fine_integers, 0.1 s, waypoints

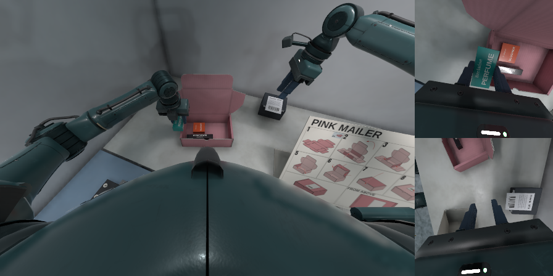R 517 -269 248, 2 25 -97, 99 -16 -2, 34. L 497 123 115, 20 -1 -98, -3 -100 0, 42. Base. Head 0 56. Camera 101 0 568, 56 0 -83, 0 -100 0
51744,-26904,24791,-22524,-19066,-2616,3410,49734,12322,11536,31189,-443,3121,4171,0,0,0,2,9767

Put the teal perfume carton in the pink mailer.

51756,-26927,24751,-22606,-18922,-2623,3321,50274,9251,11569,31106,-1432,3130,3935,-51,0,-5,9,9763
